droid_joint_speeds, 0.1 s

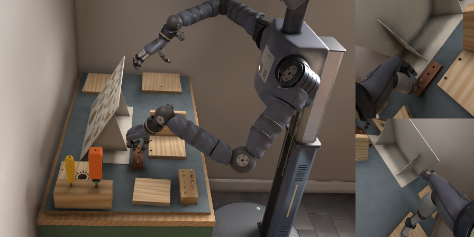R joints 92 71 -98 109 78 -48 18, 540 -300 207, 0 0 -100, 91 42 0, 96, tips 15 -36 106, 21 129 107, 4 130 108, -12 131 105, -30 124 85. L joints 35 24 -32 91 35 -71 6, 611 150 81, 0 0 -100, -91 42 0, 9, tips 15 -30 125, 15 -63 125, 6 -44 75, -10 -40 66, -22 -39 59. Torso joints 801. Base. Camera 641 1447 1093, -11 -83 -55, -99 8 8

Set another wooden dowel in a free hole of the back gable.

[0.00, 0.00, 0.00, 0.01, 0.00, 0.00, 0.01, 0.00, 0.000, 0.000, 0.000, 0.000, 0.000, 0.000, 0.000, 0.000, 0.000, 0.000, 0.000, 0.000, 0.000, 0.000, 0.000, -0.09, -0.02, -0.02, -0.10, -0.04, 0.17, -0.04, 0.91, 0.000, 0.000, 0.000, 0.000, 0.000, 0.000, 0.000, 0.000, 0.000, 0.000, 0.000, 0.000, 0.000, 0.000, 0.000, 0.000, 0.000, 0.000, 0.00]
